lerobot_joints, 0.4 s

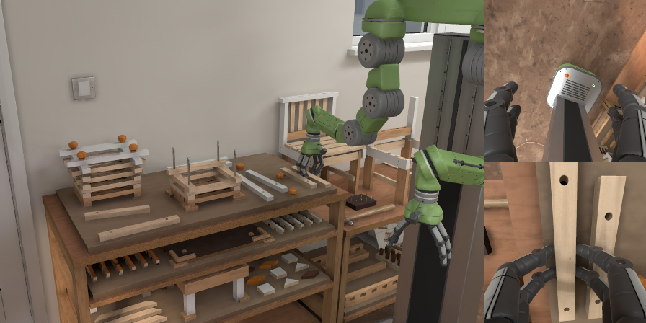R joints 98 -13 42 66 145 117 43, 45 -575 41, 7 0 -100, 100 0 7, 26, tips 19 -20 147, 18 21 147, -18 21 147, -18 -21 147. L joints -2 -46 34 118 129 135 -118, 264 190 110, 0 0 -100, 34 -94 0, 126, tips 18 74 147, 18 -74 147, -18 -74 147, -18 74 147. Torso joints 792. Base. Camera 1277 965 770, -48 -82 -33, -86 50 1
{"right_j1.pos": 97.9, "right_j2.pos": -13.2, "right_j3.pos": 41.7, "right_j4.pos": 65.9, "right_j5.pos": 144.7, "right_j6.pos": 116.7, "right_j7.pos": 43.1, "right_grip.pos": 20, "right_thumb_x.pos": 18.5, "right_thumb_y.pos": -20.1, "right_thumb_z.pos": 146.5, "right_index_x.pos": 18.4, "right_index_y.pos": 21.5, "right_index_z.pos": 146.7, "right_middle_x.pos": -18.4, "right_middle_y.pos": 21.1, "right_middle_z.pos": 147.1, "right_ring_x.pos": -18.4, "right_ring_y.pos": -20.8, "right_ring_z.pos": 146.6, "left_j1.pos": -2.0, "left_j2.pos": -45.8, "left_j3.pos": 34.3, "left_j4.pos": 118.0, "left_j5.pos": 129.3, "left_j6.pos": 135.5, "left_j7.pos": -118.5, "left_grip.pos": 100, "left_thumb_x.pos": 18.4, "left_thumb_y.pos": 74.0, "left_thumb_z.pos": 146.6, "left_index_x.pos": 18.4, "left_index_y.pos": -74.1, "left_index_z.pos": 146.5, "left_middle_x.pos": -18.4, "left_middle_y.pos": -74.1, "left_middle_z.pos": 146.5, "left_ring_x.pos": -18.4, "left_ring_y.pos": 74.1, "left_ring_z.pos": 146.5, "t1.pos": 792.5, "forward.pos": 0.0, "left.pos": 0.0, "turn_left.pos": 0.0}

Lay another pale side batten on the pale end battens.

{"right_j1.pos": 97.7, "right_j2.pos": -13.8, "right_j3.pos": 42.9, "right_j4.pos": 66.4, "right_j5.pos": 143.9, "right_j6.pos": 118.4, "right_j7.pos": 42.2, "right_grip.pos": 6, "right_thumb_x.pos": 18.5, "right_thumb_y.pos": -0.7, "right_thumb_z.pos": 138.1, "right_index_x.pos": 18.4, "right_index_y.pos": -8.1, "right_index_z.pos": 133.4, "right_middle_x.pos": -18.4, "right_middle_y.pos": -9.1, "right_middle_z.pos": 132.4, "right_ring_x.pos": -18.4, "right_ring_y.pos": 9.1, "right_ring_z.pos": 133.1, "left_j1.pos": -2.0, "left_j2.pos": -45.8, "left_j3.pos": 34.3, "left_j4.pos": 118.0, "left_j5.pos": 129.3, "left_j6.pos": 135.4, "left_j7.pos": -118.5, "left_grip.pos": 100, "left_thumb_x.pos": 18.4, "left_thumb_y.pos": 74.0, "left_thumb_z.pos": 146.6, "left_index_x.pos": 18.4, "left_index_y.pos": -74.1, "left_index_z.pos": 146.5, "left_middle_x.pos": -18.4, "left_middle_y.pos": -74.1, "left_middle_z.pos": 146.5, "left_ring_x.pos": -18.4, "left_ring_y.pos": 74.1, "left_ring_z.pos": 146.5, "t1.pos": 792.5, "forward.pos": 0.0, "left.pos": 0.0, "turn_left.pos": 0.0}
